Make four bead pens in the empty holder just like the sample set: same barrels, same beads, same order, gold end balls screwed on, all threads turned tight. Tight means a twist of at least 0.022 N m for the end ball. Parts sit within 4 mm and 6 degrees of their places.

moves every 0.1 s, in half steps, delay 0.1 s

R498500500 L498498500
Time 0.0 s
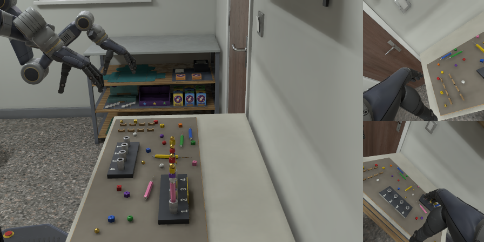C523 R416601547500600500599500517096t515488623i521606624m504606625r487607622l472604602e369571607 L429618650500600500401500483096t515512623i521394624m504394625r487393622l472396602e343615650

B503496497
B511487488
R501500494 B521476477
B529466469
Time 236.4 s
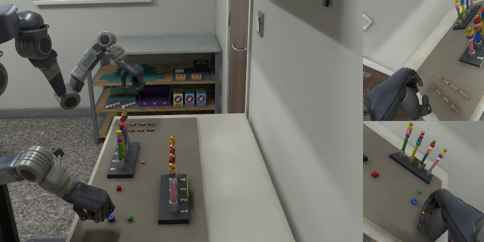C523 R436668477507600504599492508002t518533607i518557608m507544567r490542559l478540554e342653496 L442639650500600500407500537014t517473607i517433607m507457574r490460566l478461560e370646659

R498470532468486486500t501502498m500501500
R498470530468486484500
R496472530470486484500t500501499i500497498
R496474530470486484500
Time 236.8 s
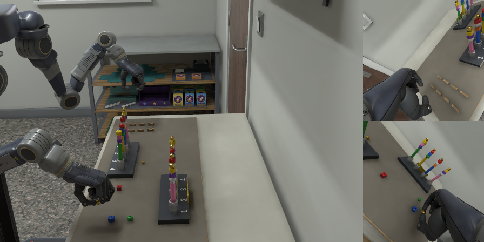C523 R436661483519596481597485521002t518534606i519557608m507544567r490542559l478540554e336652502 L442639650500600500407500537014t517473607i517433607m507457574r490460566l478461560e370646659

R496476530471486482500r500500501l501500501
R496478530473486483500m500499501
R497478528473486483500
R497478526471486480500
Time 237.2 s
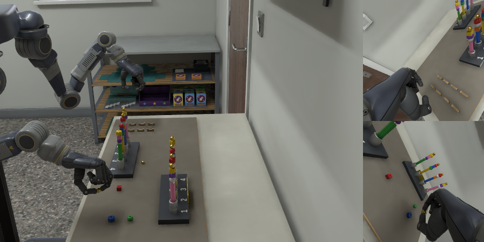C523 R436656489534587463591479535002t518534606i518557608m507544568r490542560l479540555e324646496 L442639650500600500407500537014t517473607i517433607m507457574r490460566l478461560e370646659

R495480526471486480500
R495480526472486478500
R496480524472488478500
R496480524473488479500
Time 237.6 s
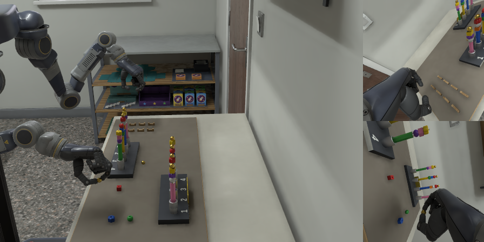C523 R437650494551570450583475549002t518534606i518557608m507543568r490542560l479540555e315640496 L442639650500600500407500537014t517473607i517433607m507457574r490460566l478461560e370646659

R498482522473488479500
R498482522472490478500
R496484522472490478500
R496484520472490476500
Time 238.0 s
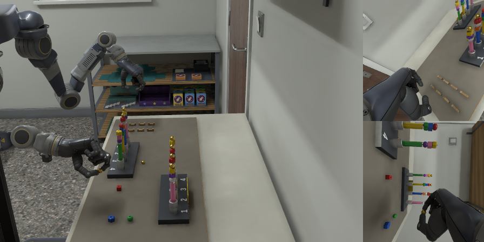C523 R437645499565549441575474561002t518534606i518557608m507543568r490542560l479540555e308637503 L442639650500600500407500537014t517473607i517433607m507457574r490460566l478461560e370646659

R496484520472490476500
R498484520472492476500
R498484520472492476500
R499486518472492476500
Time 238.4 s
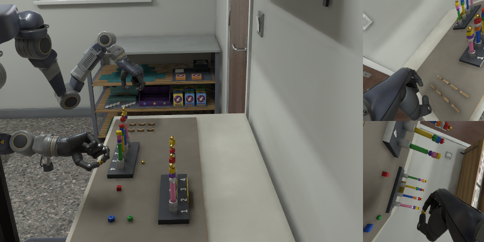C523 R437641503575523438566477571002t518534606i518557608m507543568r490542560l479540555e304635520 L442639650500600500407500537014t517473607i517433607m507457574r490460566l478461560e370646659

R499486516474492477500
R499484516474494477500t500502499i501496498m500501499r500500499l500500499
R499484516472494474500m500501498r500500498e513502539
R499486516472494474500l500500498e512508512
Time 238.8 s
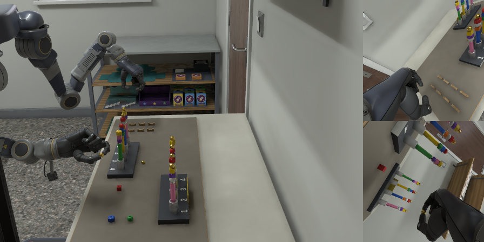C523 R437637508580496440559482579002t518534606i519557608m507544567r490542560l479540554e306634534 L442639650500600500407500537014t517473607i517433607m507457574r490460566l478461560e370646659

R499486514472496474500t500501499i500497499l500500499e511512494
R502486513472496474500m500500501r500500501l500500501e513516494
R502486513474498475500e518518501
R501486514474498475500e522518504
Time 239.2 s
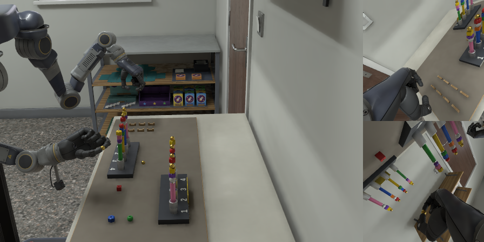C523 R438633511578468447553489584002t518534606i518557608m507544567r490541559l478540554e310637534 L442639650500600500407500537014t517473607i517433607m507457574r490460566l478461560e370646659

R501486514472498474500
R502486513472498474500
R502486513474498475500
R502486513474500475500
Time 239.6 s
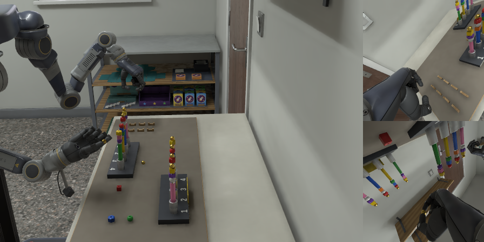C523 R438629515570443457550496586002t518534606i518557608m507544567r490542560l478540554e315642533 L442639650500600500407500537014t517473607i517433607m507457574r490460566l478461560e370646659

R502488513472500474500
R502488513473500472500
R502488513475500473500
R502488513474500475500
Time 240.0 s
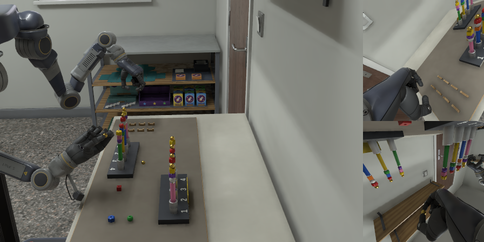C523 R438625519556423471551504586002t518534606i518557608m507544567r490542560l478540554e322647531 L442639650500600500407500537014t517473607i517433607m507457574r490460566l478461560e370646659

R502488511472500474500
R504488511473502472500
R504488511475502473500
R504488511474502475500
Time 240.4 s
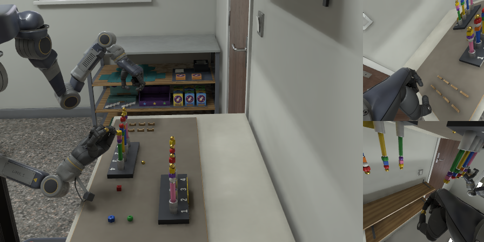C523 R439622523539409488553512584002t518534606i518557608m507544567r490542560l478540554e331651528 L442639650500600500407500537014t517473607i517433607m507457574r490460566l478461560e370646659

R502486511474502475500
R502486511475502473500
R504488511475502473500
R504488511475502473500
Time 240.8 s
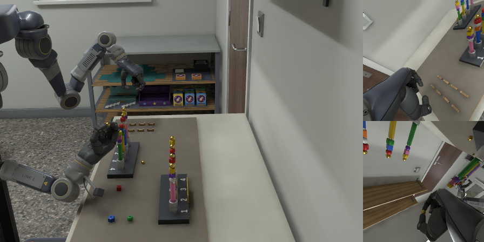C523 R439619526520402507557517580002t518534606i518557608m507544567r490542560l478540554e339654524 L442639650500600500407500537014t517473607i517433607m507457574r490460566l478461560e370646659

R502490511475502473500
R502494511474504475500
R504498511474504475500
R504502509475502473500
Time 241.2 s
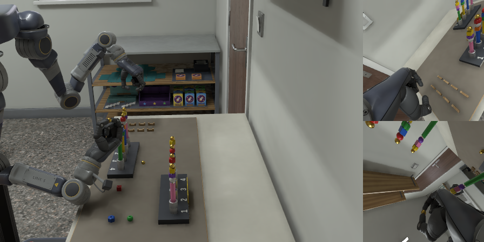C523 R439618530500403526563521575002t518534606i518557608m507544567r490542560l478540554e348656520 L442639650500600500407500537014t517473607i517433607m507457574r490460566l478461560e370646659

R503502507478502478500
hold
hold
hold
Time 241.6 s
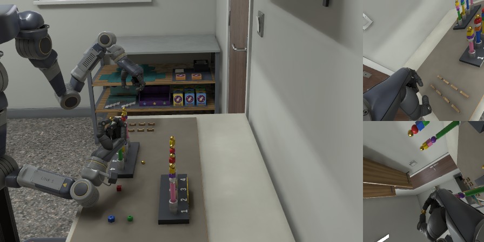C523 R440618531489408538566522572002t518534606i518557608m507544567r490542560l478540554e352657518 L442639650500600500407500537014t517473607i517433607m507457574r490460566l478461560e370646659

hold
R498500500
R498500498
hold
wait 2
